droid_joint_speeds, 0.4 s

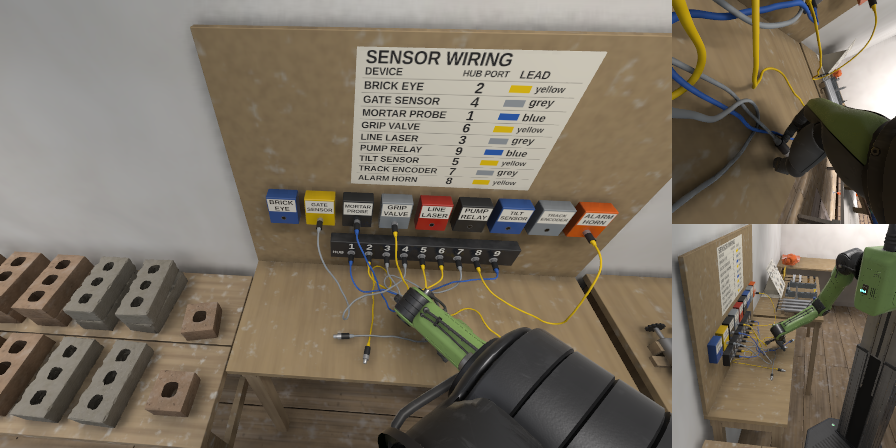R joints -12 32 84 -104 96, 205 -462 834, -40 10 -91, -28 -96 2, 14, tips 14 27 124, 15 69 125, 6 43 74, -10 40 66. Torso joints 868. Base. Head -34 46. Camera 116 -45 1625, 58 -39 -72, -56 -83 0

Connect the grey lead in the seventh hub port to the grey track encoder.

[0.00, 0.00, 0.00, 0.00, 0.00, 1.00, 0.004, 0.029, -0.006, 0.004, -0.029, -0.007, 0.000, 0.000, -0.008, 0.000, 0.000, -0.006, -0.001, 0.000, 0.000, 0.000, 0.00, 0.00]
